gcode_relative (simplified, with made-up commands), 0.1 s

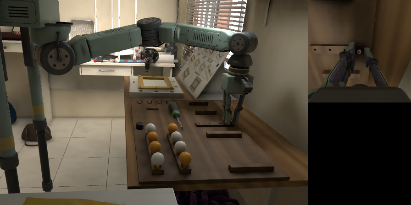R 819 -84 40, 0 0 -100, 100 6 0, 20. Base. Camera 493 -881 366, 7 94 -33, 100 -6 5

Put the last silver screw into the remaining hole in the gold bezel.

G91 G1 X0.0 Y0.0 Z0.0 A0.0 B0.0 C0.0 S0.0
